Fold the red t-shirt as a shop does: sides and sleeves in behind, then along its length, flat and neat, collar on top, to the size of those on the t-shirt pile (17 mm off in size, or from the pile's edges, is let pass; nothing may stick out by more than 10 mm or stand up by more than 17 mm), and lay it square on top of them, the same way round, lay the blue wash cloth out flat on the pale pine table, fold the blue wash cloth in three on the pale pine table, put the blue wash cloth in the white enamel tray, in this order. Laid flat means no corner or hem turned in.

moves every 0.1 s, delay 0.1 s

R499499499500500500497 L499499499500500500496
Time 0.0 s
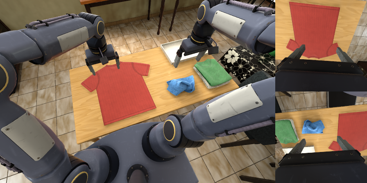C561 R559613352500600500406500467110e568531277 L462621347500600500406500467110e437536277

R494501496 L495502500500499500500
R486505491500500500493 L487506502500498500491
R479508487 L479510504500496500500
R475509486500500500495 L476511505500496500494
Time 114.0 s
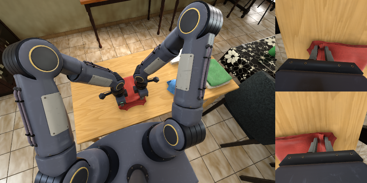C561 R506679339502600495533495406025e543552333 L475679327502600495467505594024e438556302

R499500501500500500496 L499500501500500500494
R499500502 L499500502
R499500502500500500495 L499500502500500500496
R499500502 L499500502
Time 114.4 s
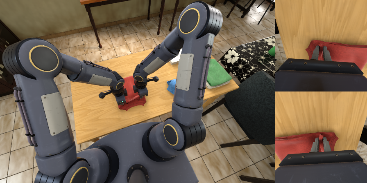C561 R505679340502600495534495406015e543553333 L475679328501600495467505594014e438557303

R499500502 L499500501
hold
hold
hold
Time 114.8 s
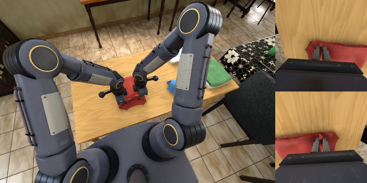C561 R505679341502600495534495406011e543553333 L475679329501600495467505594010e438557303

R499499499500500500495 L499500500500500500495
R499499499500500500495 L499500500500500500495
R500500499500500500495 L500500499500500500495
R500500499
hold
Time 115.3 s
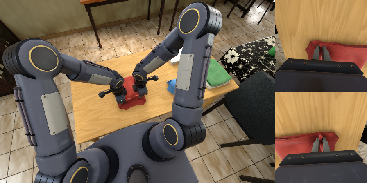C561 R505679341502600495534495406008e543553333 L474679329501600495467505594004e438557303

hold
hold
hold
L500500499500500500490
hold
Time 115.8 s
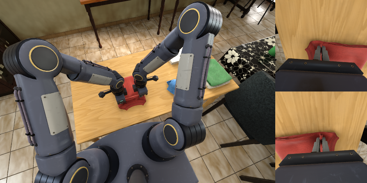C561 R505679341502600495534495406008e543553333 L474679329501600495467505594003e438557303

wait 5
R500498500501500500500 L499498500501500500500
R500495501502500500500 L498495501502500500500
R499493502503500501500 L498493502503500501500
R499492503503500501500 L498492502503500501500
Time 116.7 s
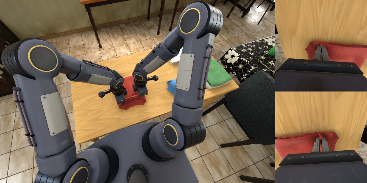C561 R505678341501600497534497406007e543552332 L474678330501600497467504594003e438556302

R499491504 L498491503503500501500
R498490505502501500500 L497490505
R497489506 L497488507
R497487508 L497487508
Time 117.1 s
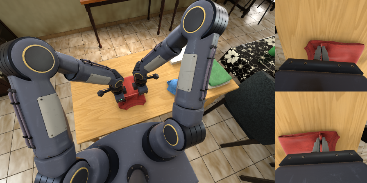C561 R504675343500600499533499406007e544550330 L473675331500600500467500594003e438554300

R496486510 L496486509
R495486512 L495486512
R495484514 L494484514
R495483515 L494483515
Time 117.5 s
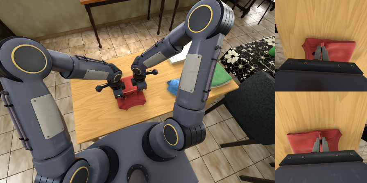C561 R503669347500600500533500406007e547549329 L472669336500600500467500594003e435552298

R494483515 L494483515
R494483515 L494484515
R494483516 L494483516
R495483516 L494482516
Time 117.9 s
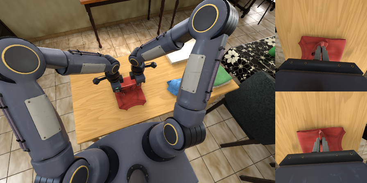C561 R500662354500600500533500406007e549548327 L469662342500600500467500594003e432552297

R494482516 L494482516
R493481517 L494482517
R493482517 L494482517
R494482517 L494482516
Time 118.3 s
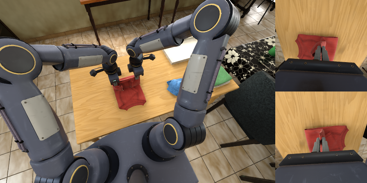C561 R498655361500600500533500406007e549548327 L467655349500600500467500594003e430552297

R495482514 L494483514
R495483510 L495483511
R497485506 L497484506
R499486502 L499486502
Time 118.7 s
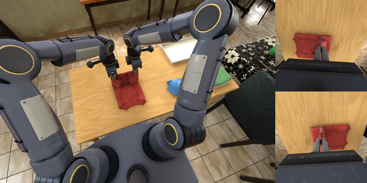C561 R496648367500600500533500406007e549548327 L465648356500600500467500594003e429552296

R500486499 L500487499
R501487497 L501488497
R501491495 L501490495
R502494494 L502493494
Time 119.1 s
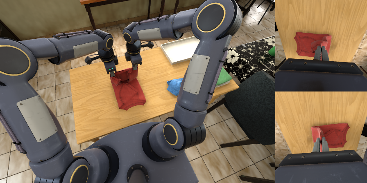C561 R496643368500600500533500406007e550546325 L465643356500600500467500594003e429550295

R501498494 L502498494
R502501494 L502501493
R502503493 L502503493
R503505492 L502505493e497501500
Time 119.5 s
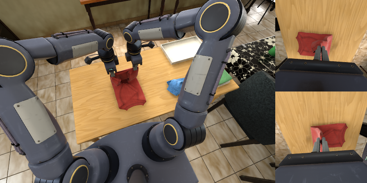C561 R496642366500600500533500406007e550545324 L465642354500600500467500594003e429549293

R502506493 L502507492e497502501
R502507493 L502508492
R502508493 L502507493
R502508493 L501507494
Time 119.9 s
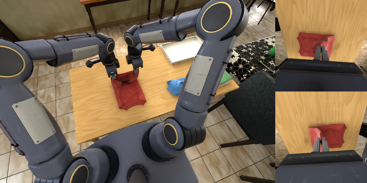C561 R497644363500600500533500406007e551545323 L466644351500600500467500594003e428549293

R501505495 L501505496
L500502497
hold
hold
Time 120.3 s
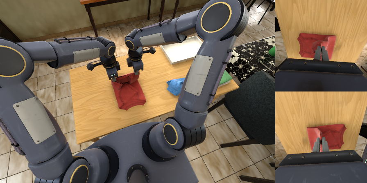C561 R498647362500600500533500406007e551545323 L467647350500600500467500594003e428549293

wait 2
R499496502 L499496502
R498493505 L498493505
R497491507 L497491507
R497490508 L497490507
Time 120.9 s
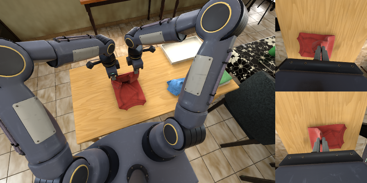C561 R497645363500600500533500406007e551545323 L466645351500600500467500594003e428549293

R496488509 L496488508
R496487509 L496487510
R496486510 L496487510
R496486510 L496487511
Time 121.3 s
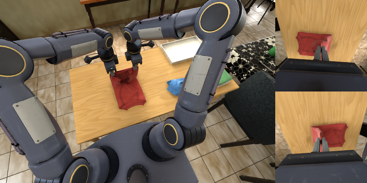C561 R496641367500600500533500406007e550545324 L465640356500600500467500594003e428550294

R496486510 L496487510
R496487509 L496487509
R496487509 L496487509
R497488508 L496488508
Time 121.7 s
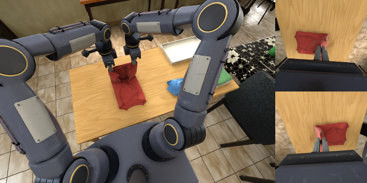C561 R494635372500600500533500406007e549546325 L463635360500600500467500594003e428550294

R497490507 L497490507
R498492505 L498491505
R499495503 L499494502
hold
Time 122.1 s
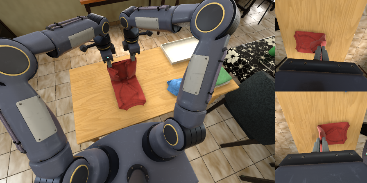C561 R493631375500600500533500406007e548546325 L462631363500600500467500594003e429551295

hold
R500499499
hold
hold
hold
R499498499
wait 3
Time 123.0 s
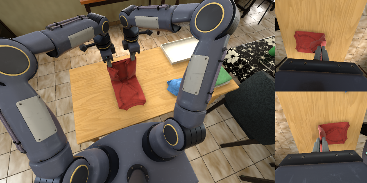C561 R493631375500600500533500406007e548546325 L462631363500600500467500594003e429551295

hold
R501500498
R502500495 L501500496
R503500491 L503500491
R503500488 L504501487
R504502486 L504501486
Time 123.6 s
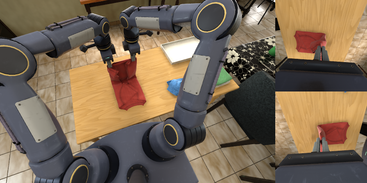C561 R494631373500600500533500406007e549545324 L463631362500600500467500594003e429550294

R505503485 L505503485
R505503484 L505503484
R505504483 L505505483
R505506483 L505506483
